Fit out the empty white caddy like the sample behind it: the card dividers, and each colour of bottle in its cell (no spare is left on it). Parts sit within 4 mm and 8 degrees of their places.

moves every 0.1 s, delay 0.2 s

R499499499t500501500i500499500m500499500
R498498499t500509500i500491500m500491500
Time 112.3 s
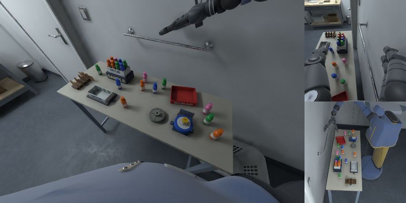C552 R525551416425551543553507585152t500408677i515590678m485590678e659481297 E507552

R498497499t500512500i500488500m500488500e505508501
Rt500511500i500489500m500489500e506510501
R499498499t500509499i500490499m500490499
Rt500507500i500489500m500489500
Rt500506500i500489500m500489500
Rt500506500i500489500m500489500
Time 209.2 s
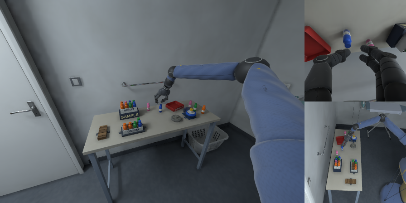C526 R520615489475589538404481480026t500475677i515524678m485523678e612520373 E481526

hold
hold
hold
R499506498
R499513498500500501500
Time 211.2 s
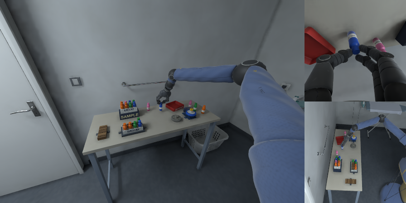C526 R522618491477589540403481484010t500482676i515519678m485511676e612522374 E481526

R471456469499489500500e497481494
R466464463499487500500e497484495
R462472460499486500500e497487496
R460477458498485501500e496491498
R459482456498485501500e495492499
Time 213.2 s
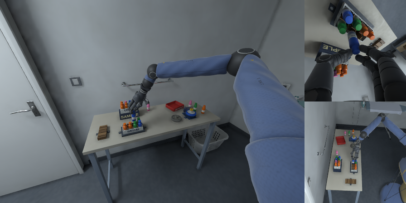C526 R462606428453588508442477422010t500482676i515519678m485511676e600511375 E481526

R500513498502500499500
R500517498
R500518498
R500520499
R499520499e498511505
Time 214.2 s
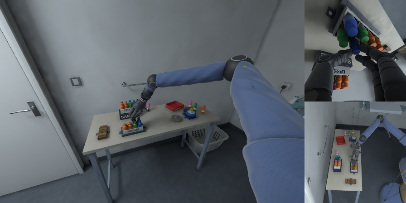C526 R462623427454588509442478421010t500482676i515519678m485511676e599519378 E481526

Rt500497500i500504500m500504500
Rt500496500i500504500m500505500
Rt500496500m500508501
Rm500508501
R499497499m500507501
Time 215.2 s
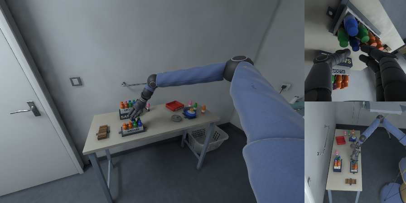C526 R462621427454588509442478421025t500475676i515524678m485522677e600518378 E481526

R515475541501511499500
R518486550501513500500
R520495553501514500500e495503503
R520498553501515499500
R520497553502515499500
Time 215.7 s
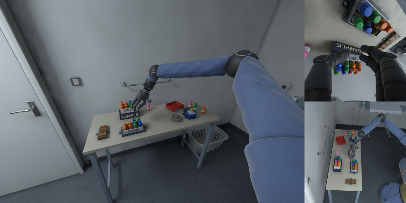C526 R469608445456588516431479431026t500475676i515524678m485523678e600514376 E481526

R520499553502515499500
R521501554502515499500e484507508
R520503554502515499500e480507509
R519506552502515499500e479511510
R518512548502514499500e478515511
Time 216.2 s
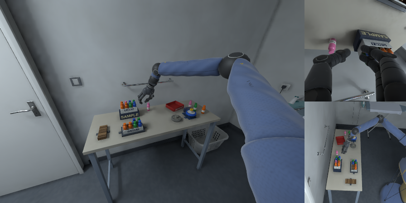C526 R480608475463589528415480452026t500475676i515524678m485523678e594515379 E481526

R516517541501512499500e478517511
R510518526501507500500
R504515511502504500500
R501508502
hold
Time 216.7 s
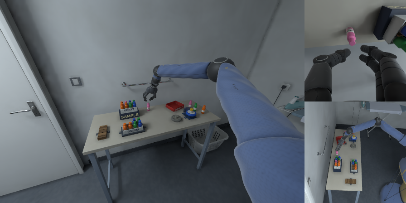C526 R489616499471589536406481471026t500475676i515524678m485523678e584521383 E481526

hold
hold
hold
hold
hold
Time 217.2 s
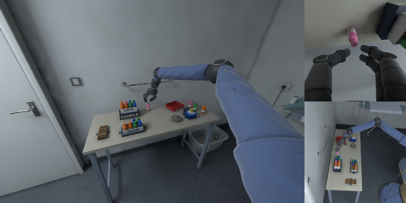C526 R490618500472588537406481473026t500475676i515524678m485523678e584523384 E481526

R500498498
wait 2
R499505499
R499512499
R499515499
R500512499t500504500i500497500m500496500
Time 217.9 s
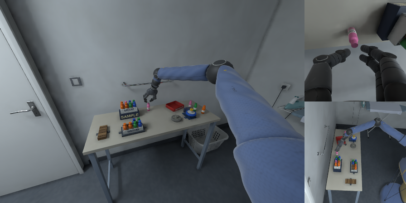C526 R490620500472588537406481473026t500475676i515524678m485523678e584524384 E481526

R500507498t500510500i500490500m500495500
R499504498t500506500m500495500
R499502498t500504500i500496500m500495500
Rt500499500i500501500m500495500
Rt500502499i500498499m500500499
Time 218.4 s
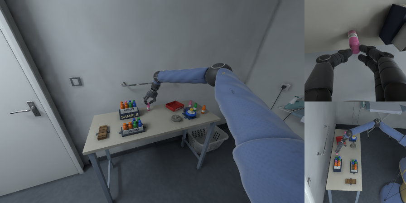C526 R490625500472588538406481473015t500481677i515519679m485519678e584527385 E481526

Rt500505498i500495498m500499499
Rt500508497i500492497m500497498
Rt500508497i500491497
R500496499m500496499
R499489499
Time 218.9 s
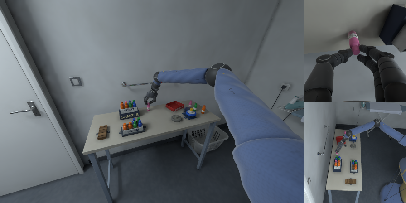C526 R490626500472588537406481473012t500482676i515519678m485515677e584528385 E481526

R499480498500499500500e494490499
R498468495e496485497
R496457491500498499500e498483495
R492453482500496500500e501480494
R487452474500494500500e503478492
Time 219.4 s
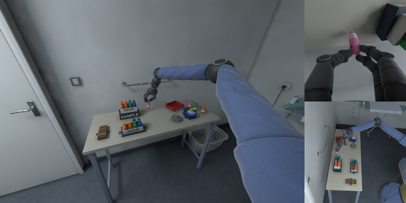C526 R489616499471588537406481472010t500483676i515519678m485512676e584522384 E481526

R483456466499492500500e505479491
R479463458499490500500e508482491
R476470452499488500500e509485492
R475476449499487500500e508488493
R474481448499486500500e508491493
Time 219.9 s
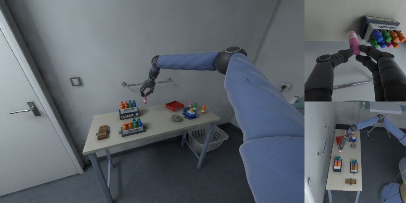C526 R481594482466588533411481458010t500483676i515519678m485512676e589510378 E481526

R474486447498486501500e507494495
R473489446498486501500e506496496
R473492445498486501500e502497498
R472495444499486500500e501497498
R472497445499486500500e500499500
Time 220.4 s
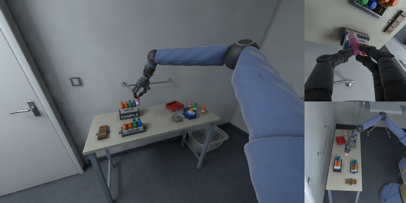C526 R467586453458588522424480438010t500483676i515519678m485512676e594503374 E481526

R474507448498487501500e499505503
R478520455498488501500
R485535470499492501500
R492544484499496500500e499524511
R496539493499498500500e499521509
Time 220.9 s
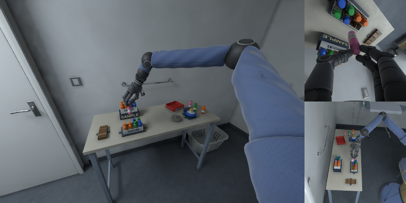C526 R454591427454588511440479422010t500483676i515519678m485512676e594503374 E481526

R498525497e500515506
R500511497
R500502497
hold
hold
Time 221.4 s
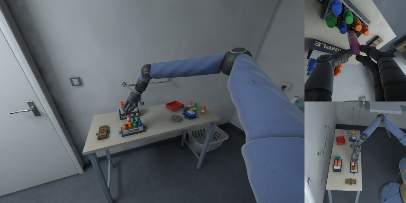C526 R453606424454588509442478421010t500483676i515519678m485512676e594511377 E481526

R500504500
R500509500500500501500
R500513500
R500514499
R499514498
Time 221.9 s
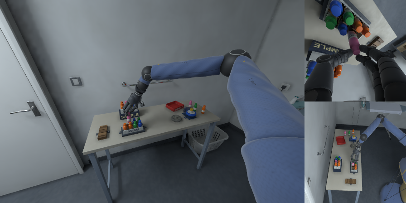C526 R453609425453588509443478421010t500483676i515519678m485512676e594512378 E481526

R499515498e499508503
R500517499
R500517499
R499517499
R499515499t500504499i500492498
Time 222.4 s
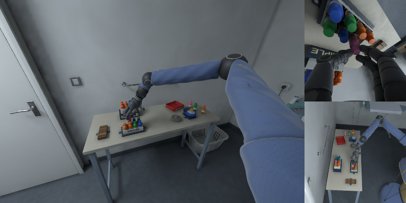C526 R453618425453588509443477421010t500483676i515519678m485512676e594517380 E481526

R500509499t500501500i500497500
R500503498t500499500i500501500m500501500
Rt500498500i500502500m500503500
Rt500497499i500503499m500504500
Rt500496499i500504499m500505500
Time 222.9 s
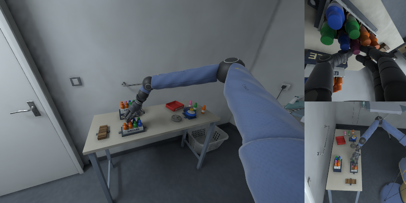C526 R453625425453588509443477421012t500481676i515520679m485512676e594521381 E481526

Rt500497500
Ri500502500m500505501
R500497499t500498501i500500501m500505501
R499490499i500499500m500505501
R500482499t500498500m500504501e501491497
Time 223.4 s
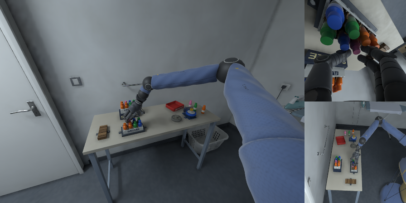C526 R453624425453588509443477421021t500477676i515524678m485518676e594521381 E481526

R505473500500501500500
R513469503501503500500t500499500m500502501
R530471508500505499500
R545476513500508499500e534493484
R554485516500510500500e540499482
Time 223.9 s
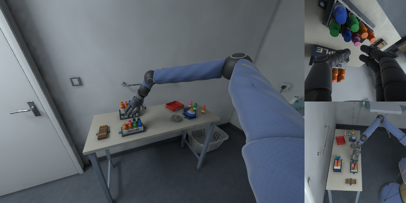C526 R458613426453588511440478423025t500475676i515523678m485523678e597516378 E481526

R557493517500510500500e541505482
R557497518500510499500e539508483
R556498518500510499500e536509483
R556499518500510499500e535510482
R557499518501510499500e533510481
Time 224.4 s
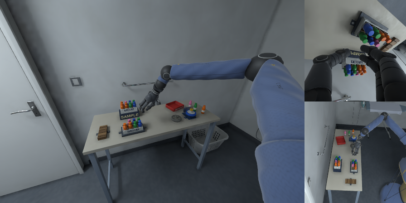C526 R488608436456588519427478435026t500475676i515523678m485523678e618516368 E481526

R557498517501510499500e531510481
R557498517500511499500e529511482
R557498518500511499500e527511482
R556499518500510499500e524511483
R556499517500510498500e524513483
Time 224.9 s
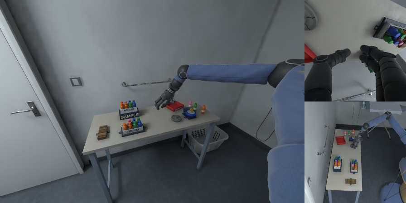C526 R520608447461588527416478451026t500475676i515523678m485523678e637521357 E481526

R557498517501511498500e521511484
R557498518501511499500e520511484
R557498518500510499500e518510485
R556499517500510499500e515510487
R556499518501511499500e514508487
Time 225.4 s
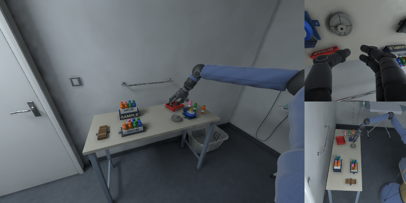C526 R552608458468588534408479468026t500475676i515523678m485523678e650527347 E481526

R557499518501511499500
R557499518501511499500
R557500518500511498500
R556501517500510498500e505504495
R555501517501510499500e505504495
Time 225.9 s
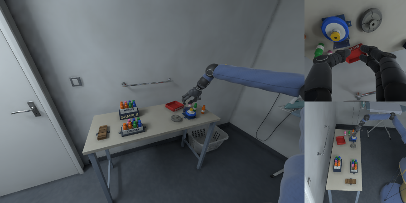C526 R584609468476588540403480487026t500475676i515523678m485523678e658532340 E481526

R556501518501511499500e504507497
R557503518501511499500e501506501
R556505518501511499500
R553508517501510498500e499512505
R547511515501509498500
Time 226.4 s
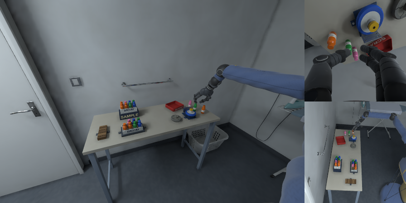C526 R616611479485589544402480506026t500475676i515523678m485523678e661534337 E481526

R532513510501506499500
R517511505501504499500
R505505501
R500500499
R499498498500500500500
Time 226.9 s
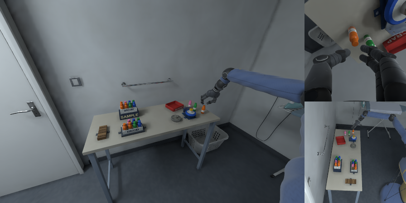C526 R635618485491589546403482517026t500475676i515523678m485523678e661539338 E481526

hold
hold
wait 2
R498497499
hold
hold
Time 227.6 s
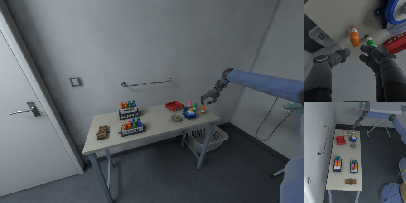C526 R635618485491589546403482517026t500475676i515523678m485523678e661539338 E481526

R499499498
R498504497
R498510497
R498513498
R498512498t500503500i500496500m500496500
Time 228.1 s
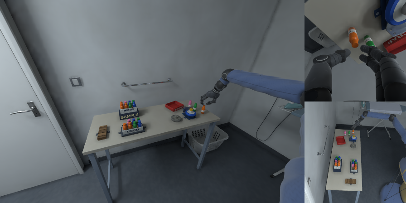C526 R634620485491589546403482517026t500475676i515523678m485523678e661540338 E481526

R499508498t500507500i500494500m500494500
R499504498t500502499i500498499m500498499
R499500499t500502500i500498500m500497500
R499499499t500504500m500495500
Rt500498501i500501501m500496501
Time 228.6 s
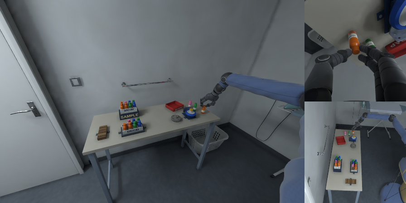C526 R634626485491589546403482517018t500479676i515520678m485519678e662542338 E481526

Rm500496500
Rt500501499i500498499m500500499
Rt500507498i500494498m500497498
R499496498t500511497i500492498m500496498
R499488498t500499500i500500501m500501500
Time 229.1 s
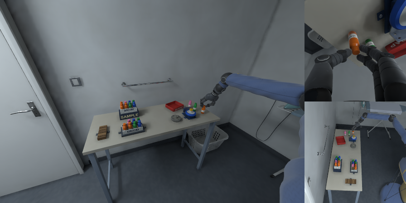C526 R634626485491589546403482517016t500479676i515520678m485515678e661542338 E481526

R499478498t500500499i500497499m500500501
R496467497t500502499i500493498m500498500e496488502
R491459496500499500500t500506498i500493497m500496499
R483453494500497499500t500507498
R476453491500496499500i500494498m500497499
